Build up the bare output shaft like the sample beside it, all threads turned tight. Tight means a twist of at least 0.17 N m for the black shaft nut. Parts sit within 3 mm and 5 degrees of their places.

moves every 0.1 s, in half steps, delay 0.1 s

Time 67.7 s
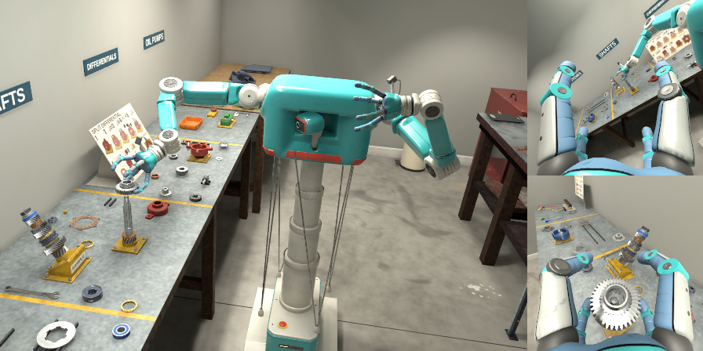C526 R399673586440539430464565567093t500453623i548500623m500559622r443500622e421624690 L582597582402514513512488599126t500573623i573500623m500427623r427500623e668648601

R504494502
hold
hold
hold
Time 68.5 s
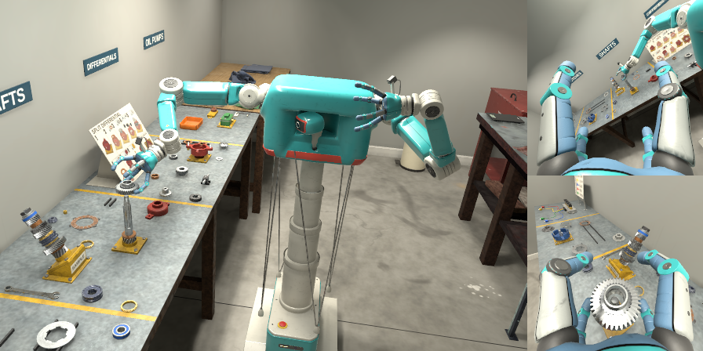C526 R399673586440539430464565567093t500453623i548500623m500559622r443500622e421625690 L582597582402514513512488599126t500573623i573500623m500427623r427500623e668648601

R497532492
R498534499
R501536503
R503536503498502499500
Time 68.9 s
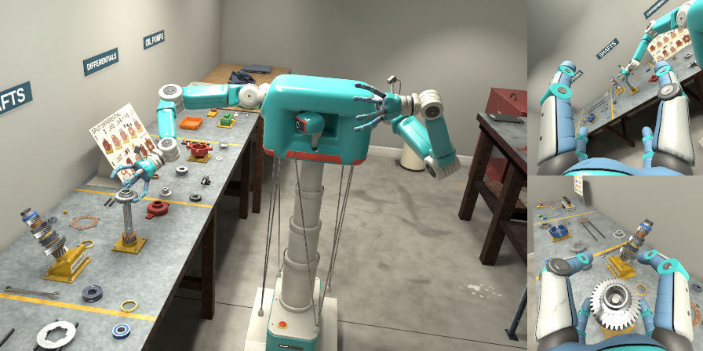C526 R398680584440539430464565567093t500453623i548500623m500559622r443500622e421631688 L582597581402514513512488599126t500573623i573500623m500427623r427500623e668648601

R503546503
R501556503500500500500
R501564503
R501564503
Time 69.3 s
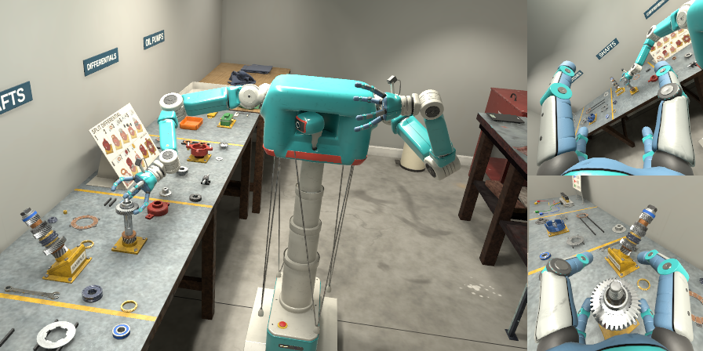C526 R398693584440539430464565567093t500453623i548500623m500559622r443500622e422640687 L582597581402514513512488599126t500573623i573500623m500427623r427500623e668648601

R501564503
R501560503
R501550503
R500538504
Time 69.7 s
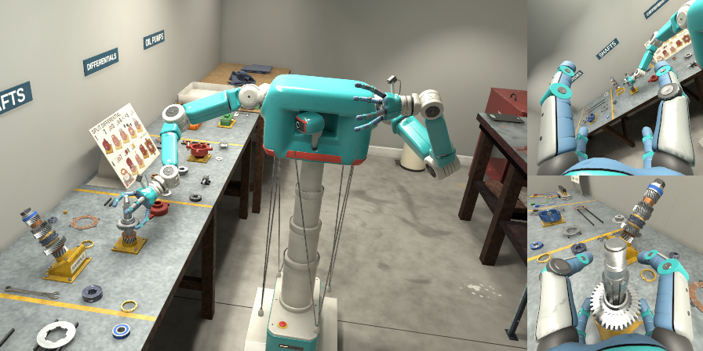C526 R398707584440539430464565567093t500453623i548500623m500559622r443500622e426651685 L582597582402514513512488599126t500573623i573500623m500427623r427500623e668648601

R500526504
R501518503
hold
R501498503
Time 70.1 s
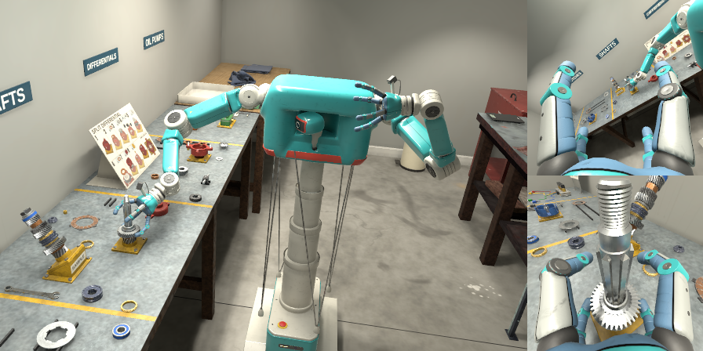C526 R398715584440539430464565567093t500453623i548500623m500559622r443500623e428656684 L582597581402514513512488599126t500573623i573500623m500427623r427500623e668648601

hold
hold
R501496503
R501500503
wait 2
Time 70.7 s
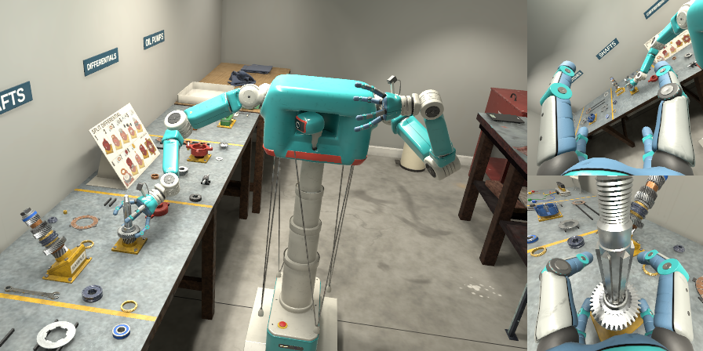C526 R398715584440539430464565567093t500453623i548500623m500559622r443500623e428657684 L582597582402514513512488599126t500573623i573500623m500427623r427500623e668648601

hold
hold
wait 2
Rt500489500i511500500m500461497r539500496
R499496502t500480500i519500500m500468502r532500502
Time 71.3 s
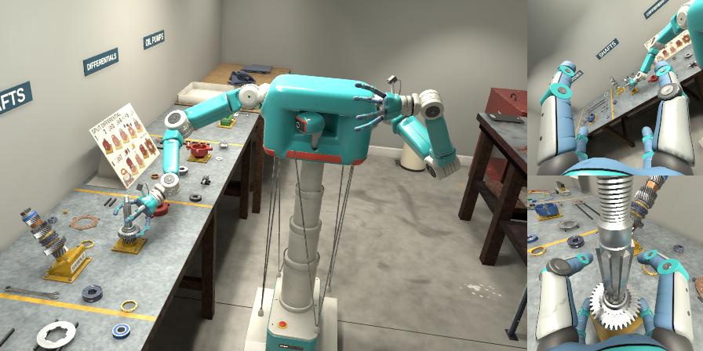C526 R398715584440539430464565567092t500452623i548500623m500558622r442500623e428657684 L583597582402514513512488599126t500573623i573500623m500427623r427500623e668648601

R499494502t500479500i521500500m500474506r527500506
R501494503m500476506r524500506
R500494500m500478505r523500505
Rm500481504r520500504
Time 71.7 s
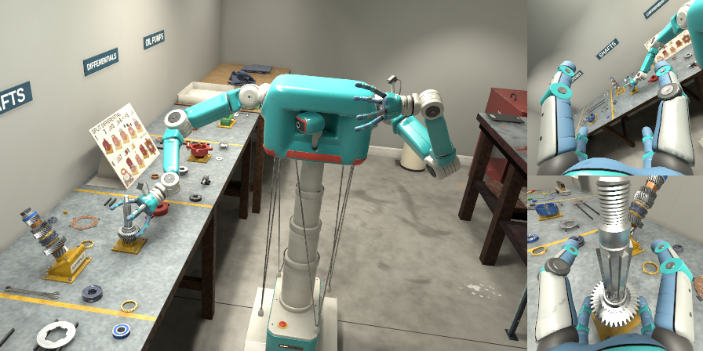C526 R399714585440539430464565567115t500430624i569500623m500559627r441500627e428656684 L583597582402514513512488599126t500573623i573500623m500427623r427500623e668648601

Rm500483503r518500503
R497496497m500485502r516500502
Rm500487501r514500501
Rm500490501r511500501
R500494500t500505500i496500500m500503499r498500499
R514486519t500514500i488500500m500510497r490500497
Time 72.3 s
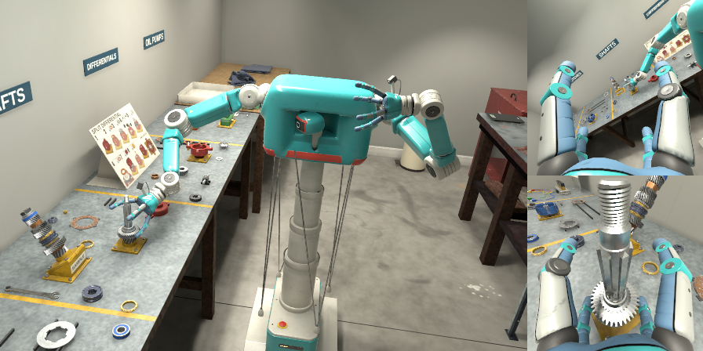C526 R399714585440540430464565567117t500430623i570500623m500560627r440500627e428656685 L583597582402514513512488599126t500573623i573500623m500427623r427500623e668648601

R532472537m500512496r488500496
R541452547t500511499i489500499
R540432545500496500500t500507500i489500500
R529416525503492499500t500506500i495500500m500503499r497500499
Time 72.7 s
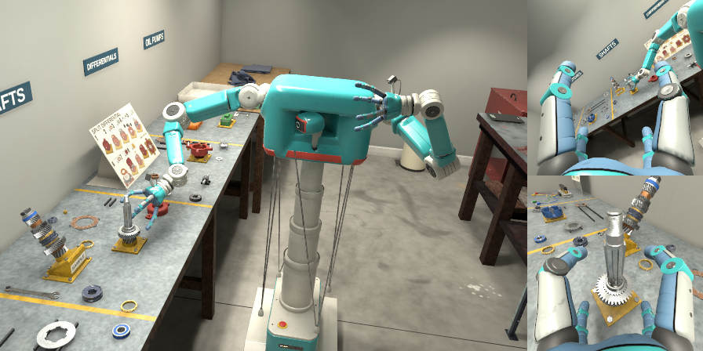C526 R405707593440539430464565567113t500445623i557500623m500571624r429500624e425650690 L583597582402514513512488599126t500573623i573500623m500427623r427500623e668648601

R523410501503492499500i495500500
R542434481503490499500t500503500i496500500
R567466467503490499500t500501500i499500500
R578492456503490497500t500501501i485500500m500483505r517500505
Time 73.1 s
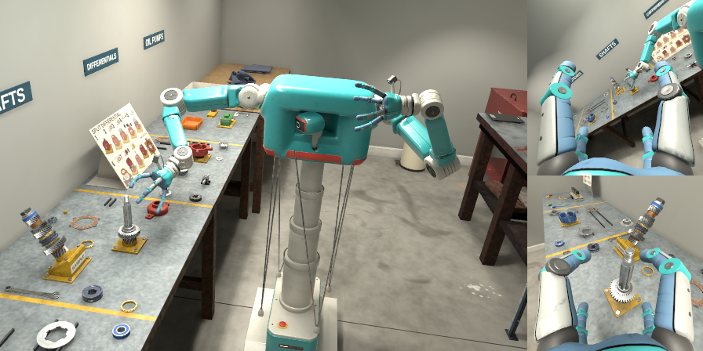C526 R414692592446541427460564566110t500450623i551500623m500573623r427500623e422636693 L583597582402514513512488599126t500573623i573500623m500427623r427500623e668648601

R575508444503490497500t500493500i499500500m500497500r503500500e514556456
R555514430501490498500t500501500m500490499r510500499
R530516417501490498500t500502499m500496497r504500497
R505514409503490499500m500493498r507500498
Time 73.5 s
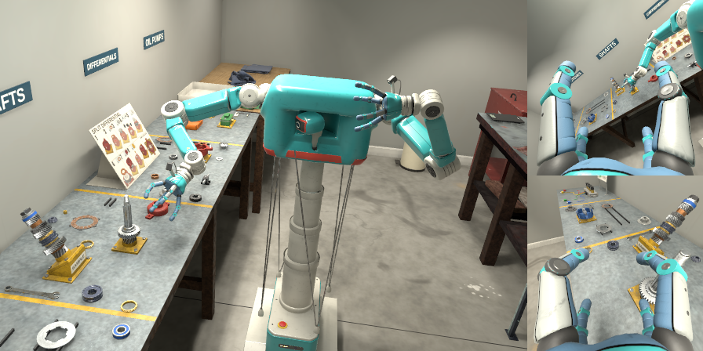C526 R428694578452543424456564564102t500448624i547500623m500563625r437500625e424646683 L583597582402514513512488599126t500573623i573500623m500427623r427500623e668648601

R485512410503492499500t500497500m500491499r509500499
R482508423501494498500t500498500m500489500r511500500
R484506444501494498500t500499500m500495500r505500500
R491502470501496498500m500495500r505500500
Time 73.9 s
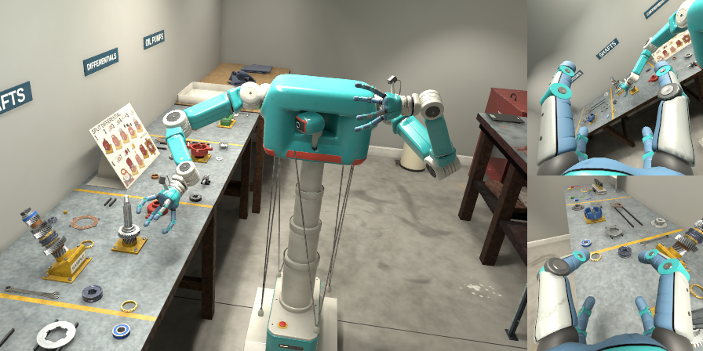C526 R426697559457545422453563562091t500448623i549500623m500553623r447500623e429652669 L583597581402514513512488599126t500573623i573500623m500427623r427500623e668648601

R497498492t500502500
Rt500509500i484500499m500484499r516500499
Rt500524496i465500491m500464492r536500492
Rt500503500i495500500m500494500r506500500 B501500500
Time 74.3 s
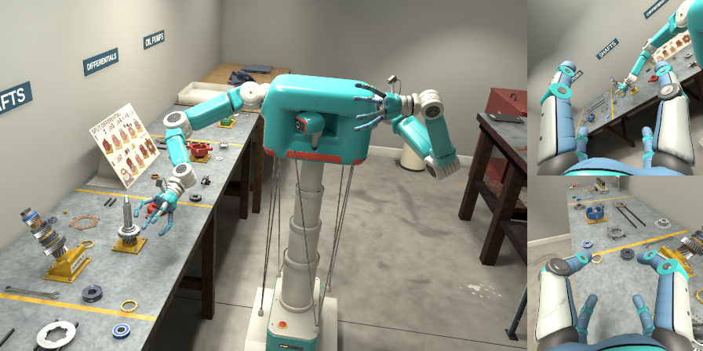C526 R425697557458545421453563562077t500453623i543500623m500544623r456500623e430652666 L583597582402514513512488599126t500573623i573500623m500427623r427500623e668648601

Rt500493500i513500501m500511501r489500501 B508500500
B520500500
Ri514500501 B533500500
B545500499
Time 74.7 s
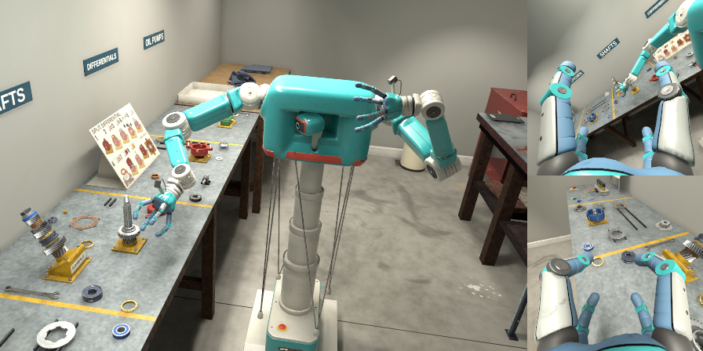C526 R424696552458545421453563561080t500452623i546500623m500546624r454500624e430652662 L582597577402514513512489599126t500573623i573500623m500427623r427500623e668648597

B553500499
B558500499
B558500498
B555500498
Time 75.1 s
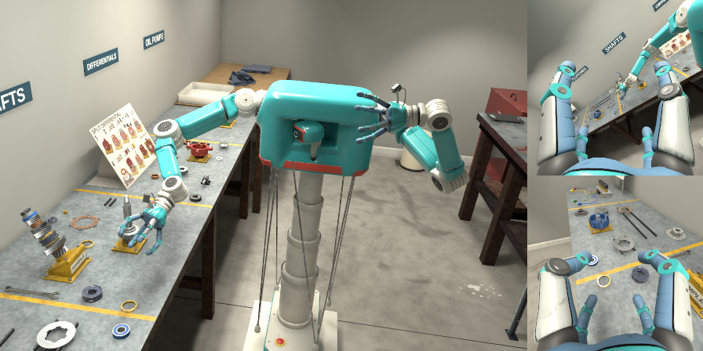C526 R421697527458545421453563562084t500451623i549500623m500549623r451500623e426652640 L578597552402514513512488599126t500573623i573500623m500427623r427500623e664648575

B548500498
B537500498
B524500498
hold
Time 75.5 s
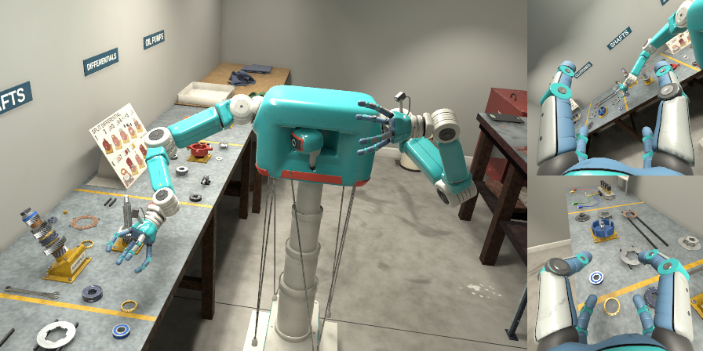C526 R418697508458546422453563562084t500451623i549500623m500549623r451500623e423652620 L575598533402514514512488599126t500573623i573500623m500427623r427500623e661648555

hold
hold
hold
hold
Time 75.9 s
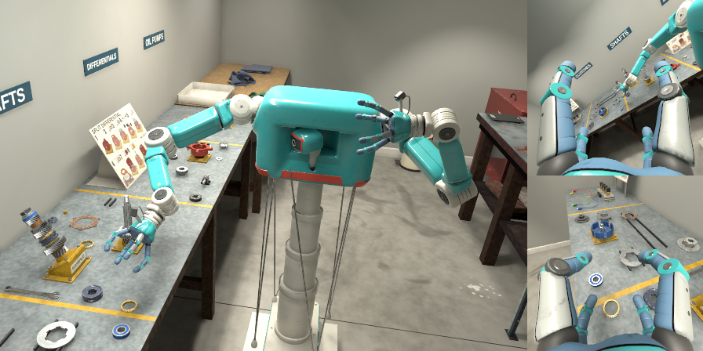C526 R417697509457545422453563562084t500451623i549500623m500549623r451500623e423652618 L575597533402514514512488599126t500573623i573500623m500427623r427500623e661648552

hold
hold
R502520501 B500500500
R502546494
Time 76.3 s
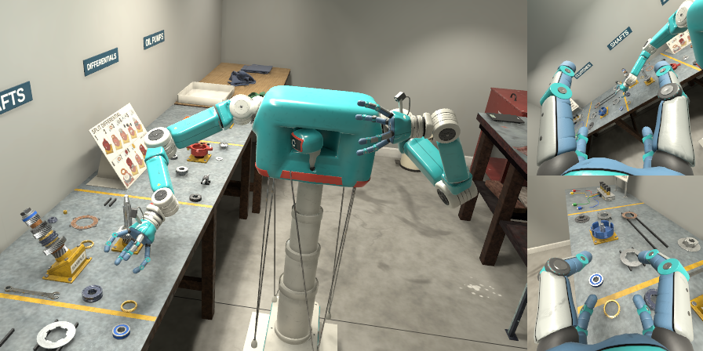C526 R417697508457545422453563562084t500451623i549500623m500549623r451500623e423652618 L575597532402514514512488599126t500573623i573500623m500427623r427500623e660648552

R503566493
R503570493500498500500
R504564495
R503548497
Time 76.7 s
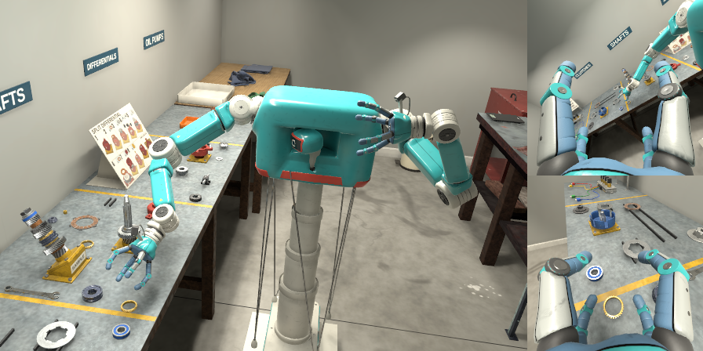C526 R418710506458546421453563562085t500451623i549500623m500549623r451500623e428659615 L575597532402514514512488599126t500573623i573500623m500427623r427500623e660648552

R503526499
hold
hold
hold
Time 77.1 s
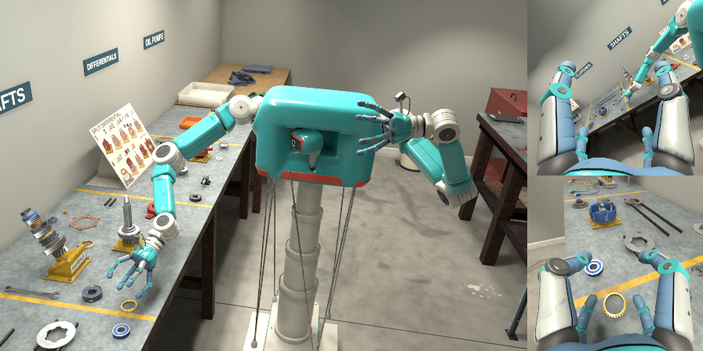C526 R418717506458546421453563561085t500451623i549500623m500549623r451500623e431664614 L575597532402514514512488599126t500573623i573500623m500427623r427500623e660648552

hold
hold
R500496500
hold
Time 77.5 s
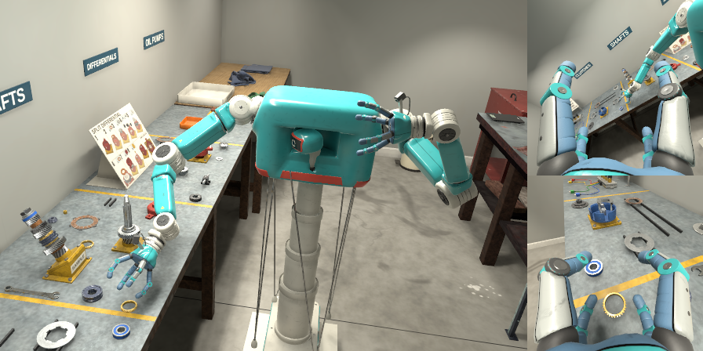C526 R418717506458546421453563562085t500451623i549500623m500549623r451500623e431664614 L575597532402514514512488599126t500573623i573500623m500427623r427500623e660648552

R500496500
hold
hold
hold
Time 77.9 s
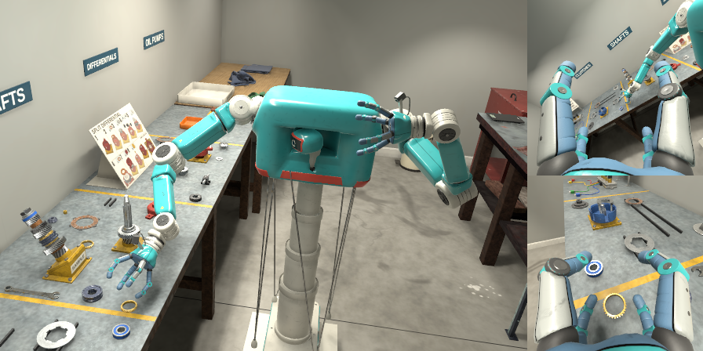C526 R418717506458546421453563562085t500451623i549500623m500549623r451500623e431664613 L575597532402514514512488599126t500573623i573500623m500427623r427500623e660648552

R501524503
R501548503
R503552503
R501542503
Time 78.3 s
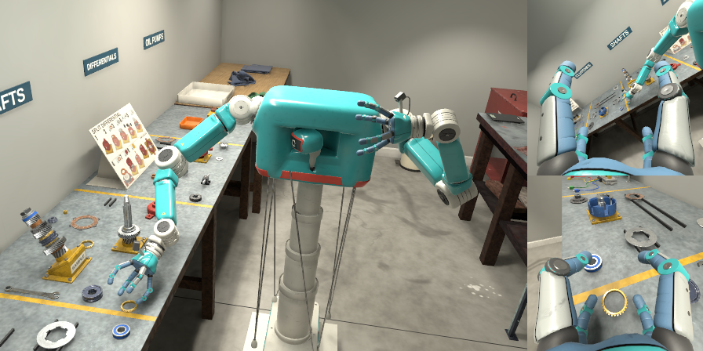C526 R418723506458546421453563562085t500451623i549500623m500549623r451500623e433667613 L575597532402514514512488599126t500573623i573500623m500427623r427500623e660648552

R499532502
R501520503
R501508503
Rm500502500
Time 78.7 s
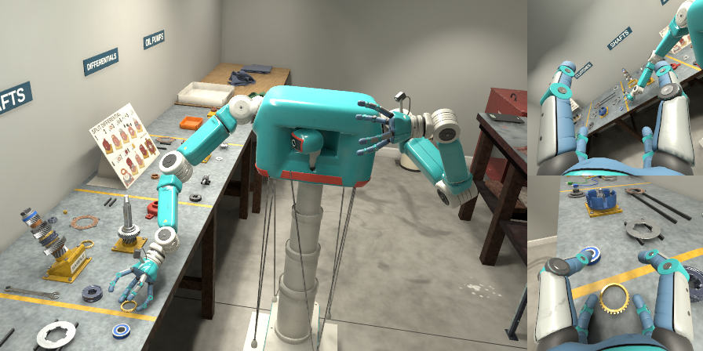C526 R418730506458545421452563561083t500451623i549500623m500547623r452500623e437671612 L575597532402514514512488599126t500573623i573500623m500427623r427500623e660648552

Rm500503500
Rm500504500r497500500
Rt500505500i496500500m500497500r503500500
Rt500512500i488500500m500488500r512500500
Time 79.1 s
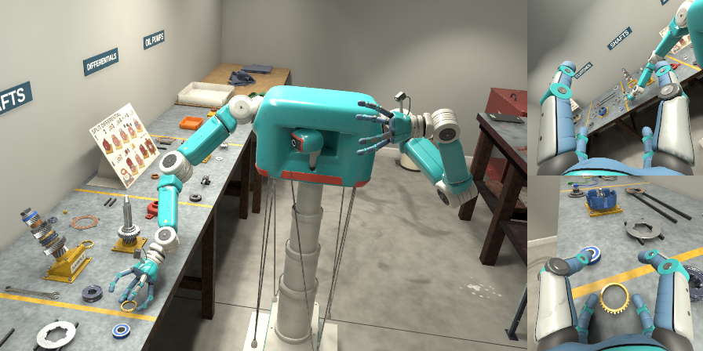C526 R419730506458545421452563561082t500451623i549500623m500547623r453500623e437671611 L575597532402514514512488599126t500573623i573500623m500427623r427500623e660648552

Rt500512500
Rt500510500i489500500m500495500r505500500
Rt500502499i496500499m500494499r506500499
Rt500512496i480500494m500476493r524500493
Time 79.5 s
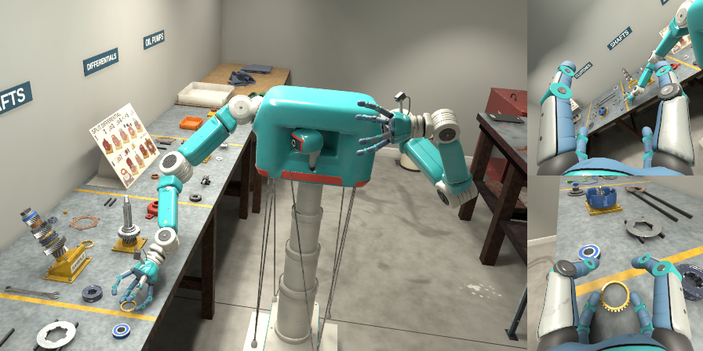C526 R419731506458546421453563562064t500463623i538500623m500540624r459500624e437671611 L575597532402514514512488599126t500573623i573500623m500427623r427500623e660648552

Rt500524490i465500484m500459482r541500482
R500498500t500528487i461500478m500454475r547500475
Rt500515493i479500489m500459480r542500480
Rt500482508i525500511m500496500r505500500
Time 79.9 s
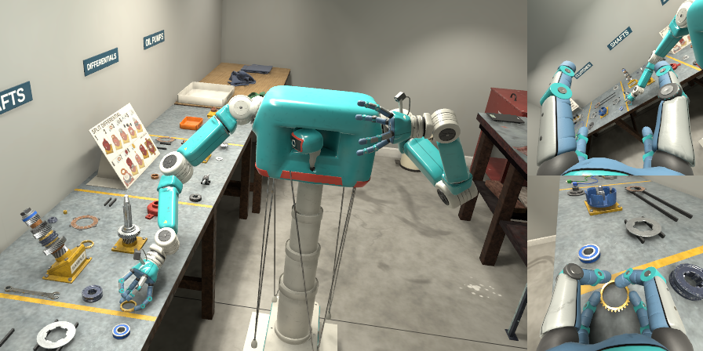C526 R418731506458546421453563562037t500487613i504500608m500538623r461500623e438671611 L575597532402514514512488599126t500573623i573500623m500427623r427500623e660648552

Rt500478511i530500515m500495501r506500501
Rt500480508i530500513r507500500
Rm500492500r509500500
Rt500497501m500491499r511500499
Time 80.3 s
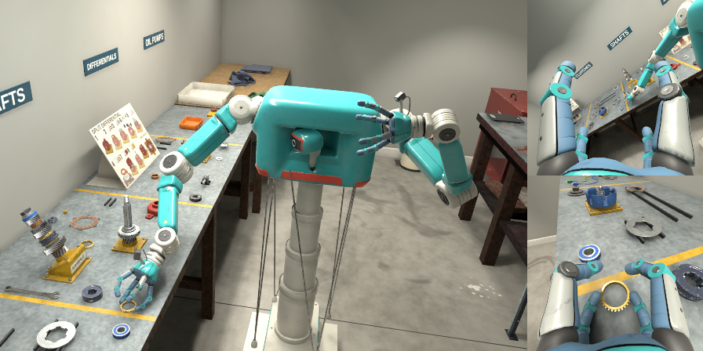C526 R419731506458546421453563562059t500467623i530500622m500540624r460500624e438671611 L575597532402514514512488599126t500573623i573500623m500427623r427500623e660648552

Rm500490499r512500499
Rm500489498r513500498
Rm500488498r514500498
Rm500487498r515500497
Rm500486497
Rm500485497r516500496
R499494502m500484497r517500496
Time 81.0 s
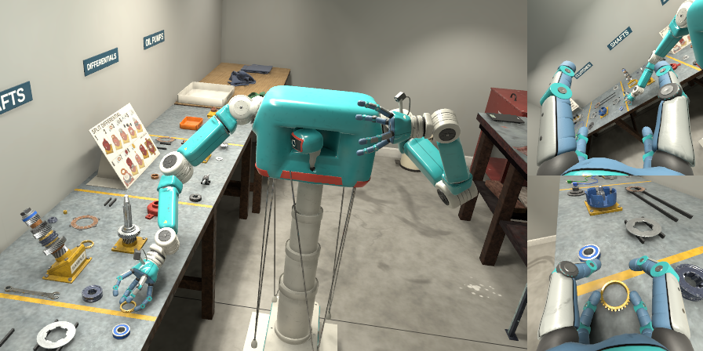C526 R419731506458546421453563562060t500466623i534500623m500539624r460500624e438671611 L575597532402514514512488599126t500573623i573500623m500427623r427500623e660648552

R499470502m500483496r518500495
R497444501m500482496r519500495
R490430509499502502500m500481495r519500495
R479424520499504502500m500480495r520500495e463464528
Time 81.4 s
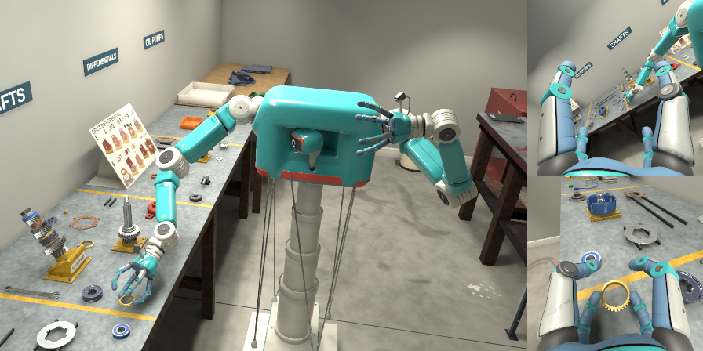C526 R418723506458546421453563562061t500466623i534500623m500540624r461500624e434668613 L575597532402514514512488599126t500573623i573500623m500427623r427500623e660648552

R466418531498506499500m500479494r521500494
R455416540498508499500m500478494
R449414544500510500500r522500494
R449412544500512500500m500477493r523500493
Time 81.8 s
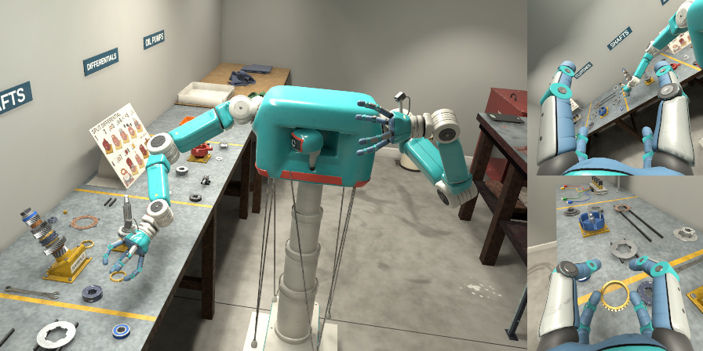C526 R410706513454545423456563564060t500466623i534500623m500539624r461500624e425658620 L575597532402514514512488599126t500573623i573500623m500427623r427500623e660648552

R449412544500510500500m500476493r524500493
R451414545500510500500m500475493
R449412544500510500500m500475492r525500492
R453414541500510500500m500474492r526500492
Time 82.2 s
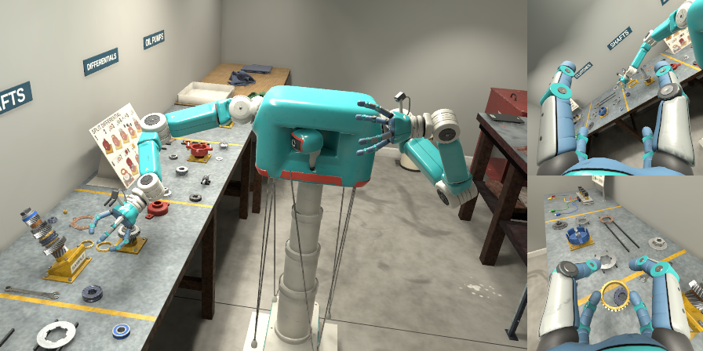C526 R399690522448545427461563567060t500466623i534500623m500539624r461500624e417642629 L575597532402514514512488599126t500573623i573500623m500427623r427500623e660648552

R459426537500510500500m500473491r527500491
R466440529500508500500
R481466516m500472491r528500491
Rm500471490r529500490
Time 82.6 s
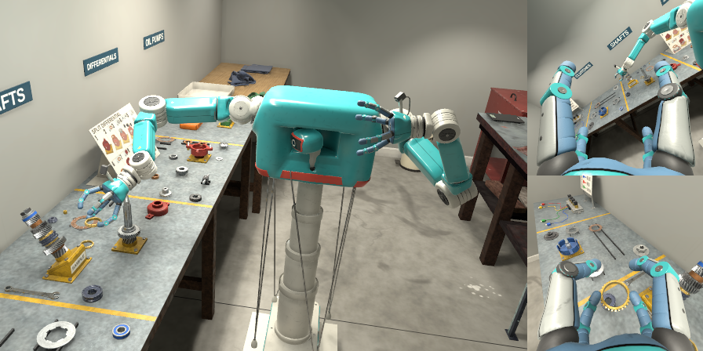C526 R389673530443545431466563570060t500466623i534500623m500539624r461500624e414628635 L575597532402514514512488599126t500573623i573500623m500427623r427500623e660648552

R499498502
Rm500470489r530500489
R501496503m500469489
Rr531500489
Rm500468488r532500488 B497500500
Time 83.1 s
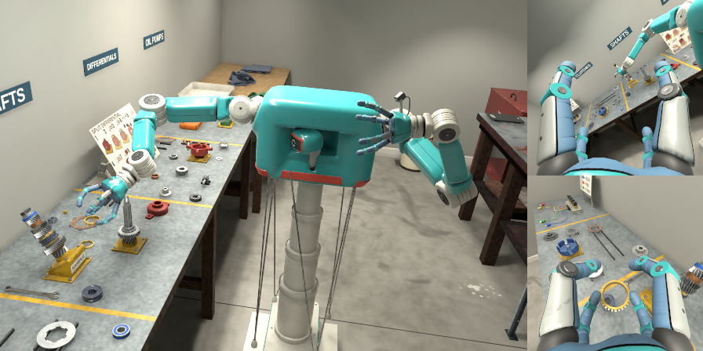C526 R389673530443545431466563570060t500466623i534500623m500539623r461500623e414627636 L575597532402514514512488599126t500573623i573500623m500427623r427500623e660648552

Rm500467488 B487500500
Rr533500487 B475500500
Rm500466487r534500487 B463500501
B452500501
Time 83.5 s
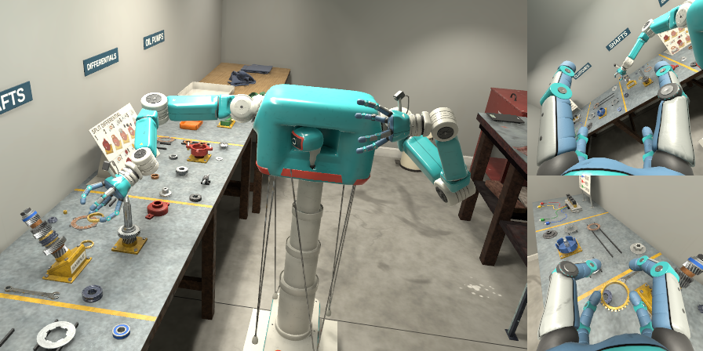C526 R390673538443546432466563570060t500466623i534500623m500539623r462500623e415627642 L576597539402514514512488599126t500573623i573500623m500427623r427500623e661648558

Rm500465486r535500486 B445500501
Rm500464486 B440500501
Rm500464485r536500485 B439500502
Rm500463485 B441500502
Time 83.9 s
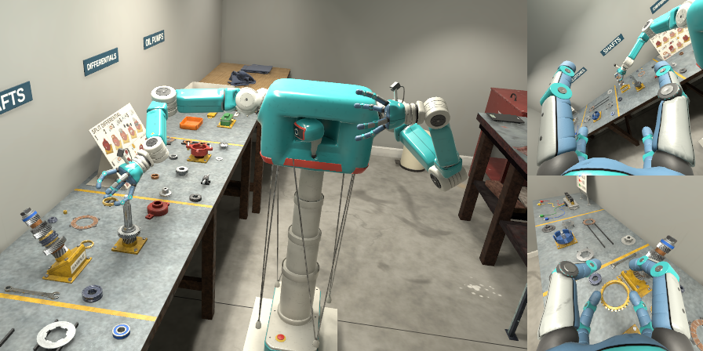C526 R394673559443545431466563570060t500466623i534500623m500539623r462500623e418627665 L579597561402514514512488599126t500573623i573500623m500427623r427500623e665648581

Rr537500484 B447500502
Rm500462484 B455500502
Rr538500484 B466500502
Rm500461484 B479500502
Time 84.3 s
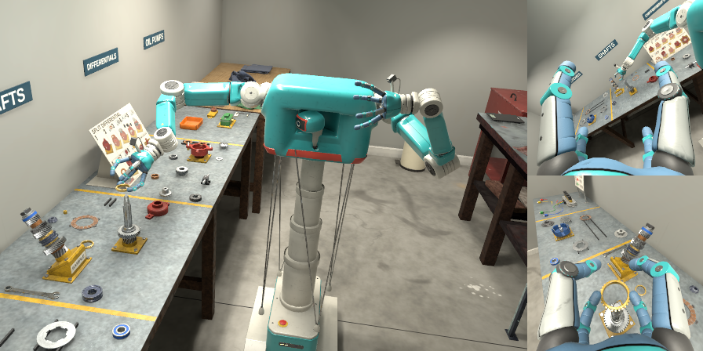C526 R398673584443545431466563570060t500466623i534500623m500539623r462500623e422627688 L583597587402514513512488599126t500573623i573500623m500427623r427500623e669648604

Rm500461483
hold
hold
hold
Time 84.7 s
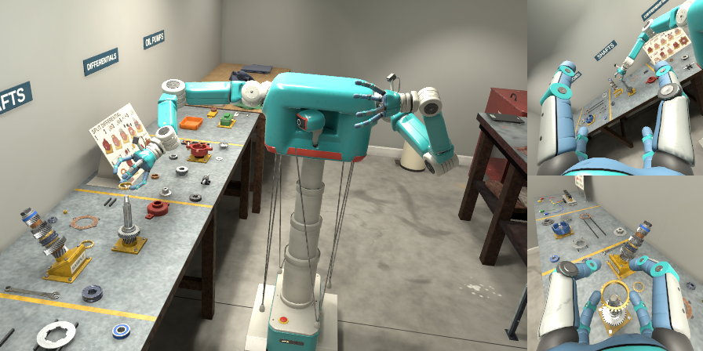C526 R398673586444546431466563570060t500466623i534500623m500539623r462500623e423627692 L584597589402514513511488599126t500573623i573500623m500427623r427500623e670648609

hold
hold
hold
hold
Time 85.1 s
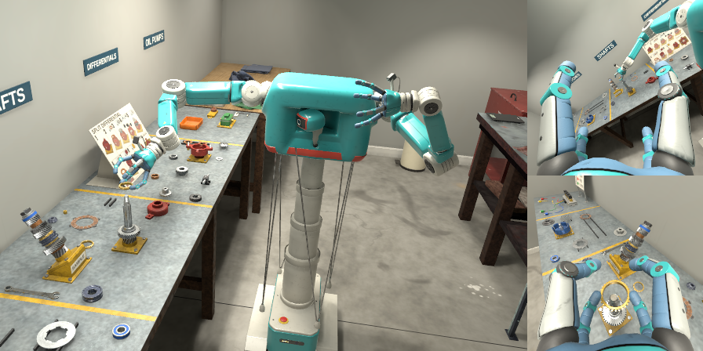C526 R399673586444545431466563570060t500466623i534500623m500539623r462500623e423627692 L584597590402514513511488599126t500573623i573500623m500427623r427500623e670648609

hold
hold
B500500500
hold
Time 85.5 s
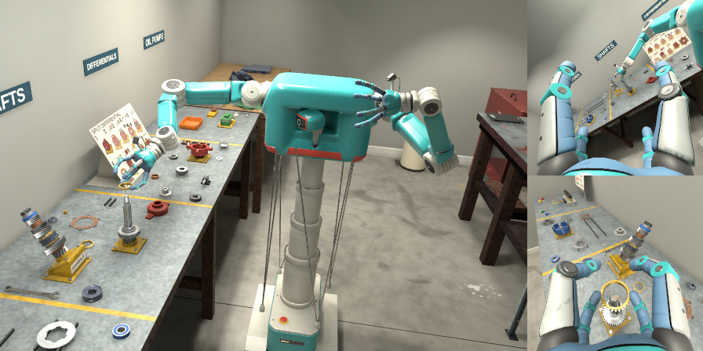C526 R399673586444545431466563570060t500466623i534500623m500539623r462500623e423627692 L584597589402514513511488599126t500573623i573500623m500427623r427500623e670648609

R500512500
R501534498
R499548497
R500552500
